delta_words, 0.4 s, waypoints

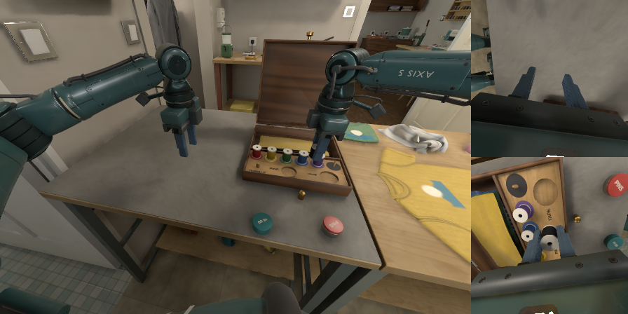R 217 284 385, -1 100 0, -17 0 -99, 26. L -130 279 407, -1 100 0, 22 0 98, 49. Base. Head 12 38. Camera 394, 0 61 79, 100 0 0

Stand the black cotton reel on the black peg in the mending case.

R right 76 down 11 away 29 cw 2 close 3 L right 0 B500500500
